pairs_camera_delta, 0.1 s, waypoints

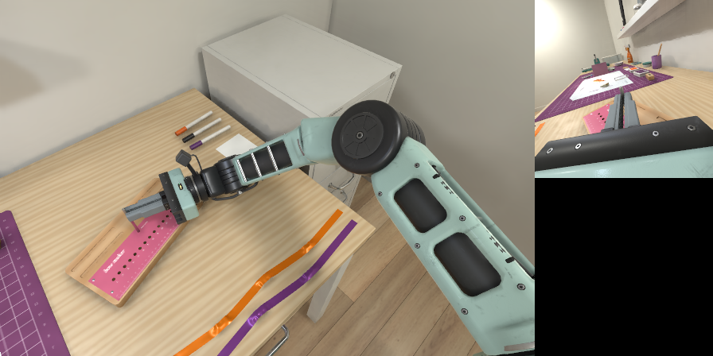R -276 71 604, -89 36 -28, -45 -69 56, 5. Camera 1352, -1 -63 -78

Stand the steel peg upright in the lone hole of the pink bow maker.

position x=-2 y=+4 z=+5 rotation rx=-0.1 ry=+0.1 rz=+0.0 grip=-4
